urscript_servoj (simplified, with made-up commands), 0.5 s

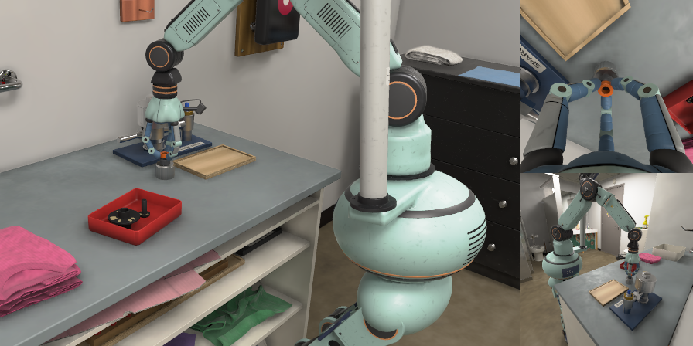R joints -22 35 93 -4 44 -88, 480 208 66, -1 0 -100, -40 92 1, 18, tips 0 -18 146, 15 8 146, -15 8 145. Torso joints 268. Base. Camera -522 1158 607, 55 -74 -39, -79 -61 7
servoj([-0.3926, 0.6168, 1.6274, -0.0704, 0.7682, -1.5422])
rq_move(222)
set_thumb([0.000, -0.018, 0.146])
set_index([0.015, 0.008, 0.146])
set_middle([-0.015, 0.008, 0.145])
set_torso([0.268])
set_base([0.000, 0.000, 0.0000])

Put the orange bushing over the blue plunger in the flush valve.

servoj([-0.3927, 0.5889, 1.6211, -0.0680, 0.8020, -1.5454])
rq_move(249)
set_thumb([0.000, -0.010, 0.143])
set_index([0.006, 0.003, 0.141])
set_middle([-0.006, 0.003, 0.140])
